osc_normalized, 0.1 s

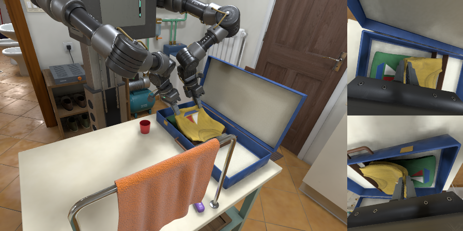R 375 110 101, 30 33 -90, -94 24 -22, 7. L 404 247 101, 29 28 -91, 95 -23 23, 8. Base. Camera 928 -530 624, -56 63 -54, 71 70 7

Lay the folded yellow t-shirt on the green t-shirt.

[-0.034, 0.010, -0.025, 0.001, -0.004, -0.004, 0.92, -0.029, 0.007, -0.022, 0.000, 0.000, 0.000, 0.90, 0.000, 0.000, 0.000]
